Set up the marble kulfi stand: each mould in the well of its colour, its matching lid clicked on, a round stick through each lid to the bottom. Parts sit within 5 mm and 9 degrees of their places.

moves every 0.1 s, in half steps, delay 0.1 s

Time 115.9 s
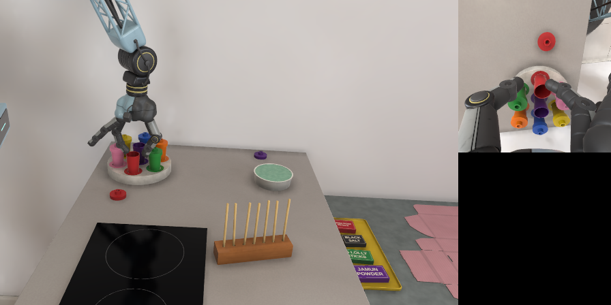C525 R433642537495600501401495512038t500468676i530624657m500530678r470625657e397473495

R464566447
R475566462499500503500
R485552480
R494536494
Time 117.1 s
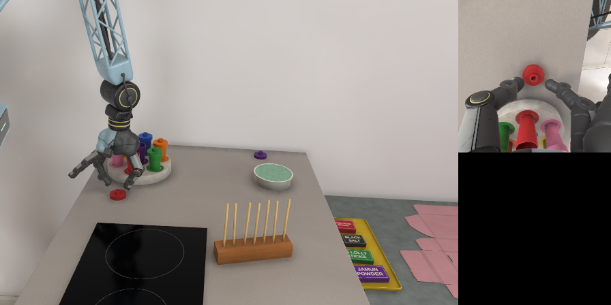C525 R426661526493600501401493512033t500471676i530624657m500527678r470625657e409482499

R500518500t500505500m500495500
R499512498t500505500m500495500
R500508500t500505500m500495500
R500506500t500505500m500495500
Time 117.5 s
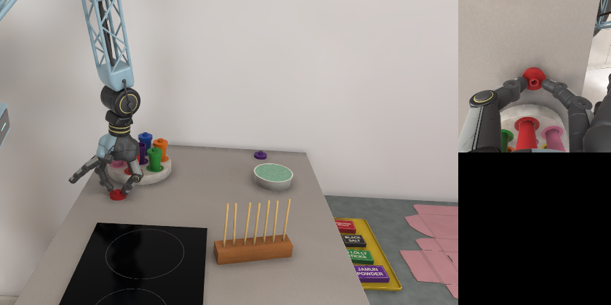C525 R426664526493600501401493512022t500476676i530624657m500522678r470625657e411484501

Rt500505500m500495500
Rt500505500m500495500
Rt500501499m500498499
Rt500503498i500498502m500494497r500497502
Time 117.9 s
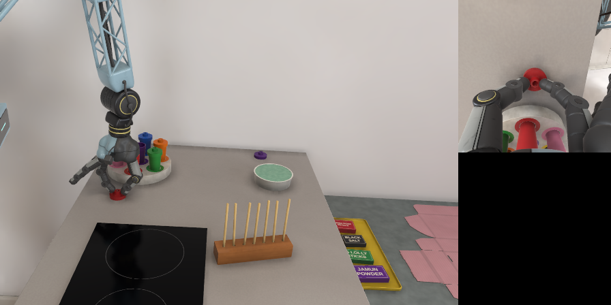C525 R426664526493600501401493512016t500479676i530624657m500518679r470625657e411484501

Rt500506497i500494505m500490496r500493506
Rt500508497i500493506m500489496r500493506
R500496500i500492506r500492506
R500488500i500492506r500492506
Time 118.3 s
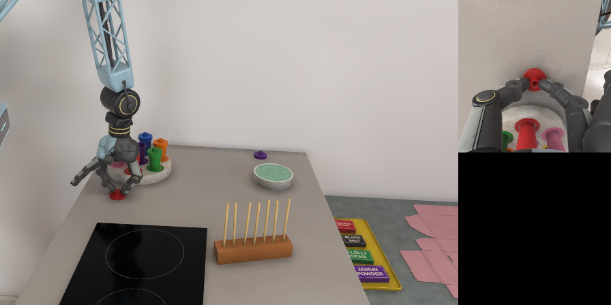C525 R426664526493600501401493512015t500479676i530618662m500517677r470618663e411484501

R500470500500498500500i500492506m500491497r500492506
R500452500i500492505r500492505e461466477
R500430506501496497500i500492505r500492505e443454468
R503414516501492497500i500492505r500492505e431448461
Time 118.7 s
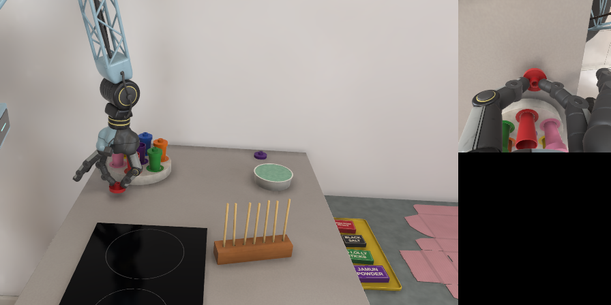C525 R426654527494600501401494510015t500479676i530608669m500517677r470607670e402477496

R507410529500492500500i500492505r500492505
R510418545500492500500i500492504r500492504
R517438566499492498500i500492504
R520460582499492498500i500493503r500496502
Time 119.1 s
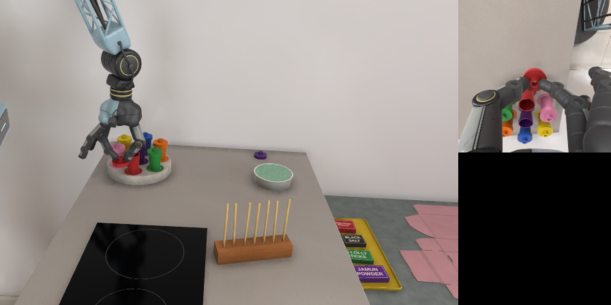C525 R428637536496600501400496504015t500479676i530599674m500517677r470598675e390469492

R521486584500494500500r500496502
R519506572500496500500
R512518544500496500500
R504522520502496499500
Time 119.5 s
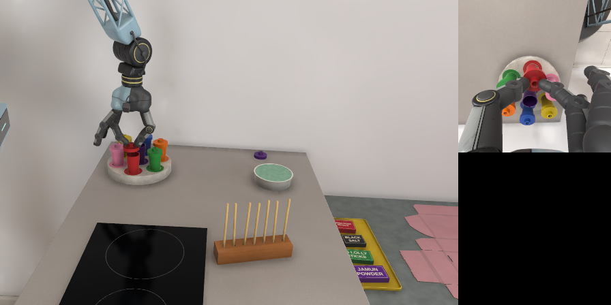C525 R432636551496600500400496500015t500479676i530595676m500517677r470595676e394473499

R499514504
R500504500
hold
hold
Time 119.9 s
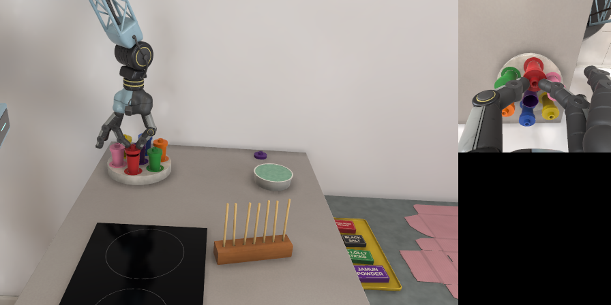C525 R432638552496600501400496499015t500479676i530595676m500517677r470595677e395474500

R499508498
R499514498
R500516500
R500514500499500498500
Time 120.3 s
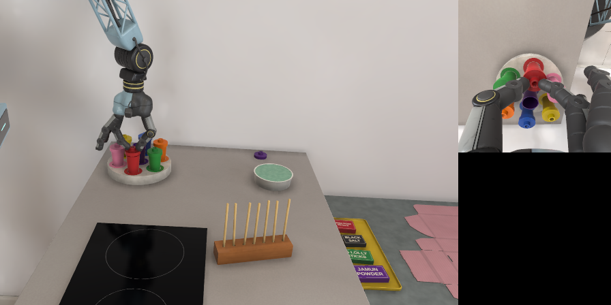C525 R432641552496600501400496499015t500479676i530595676m500517677r470595677e397475501

R499514498
R500516500
R500516500
R500520500
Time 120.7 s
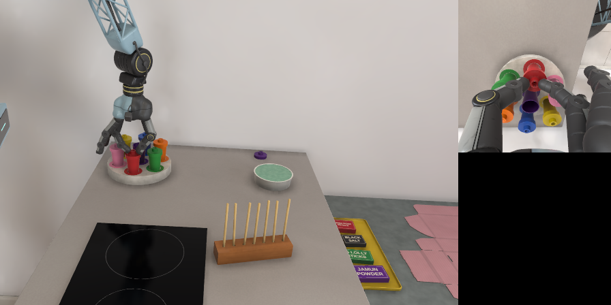C525 R432643552497600500400497499015t500479676i530595676m500517677r470595677e398476503

R498524501
R498530501
hold
hold
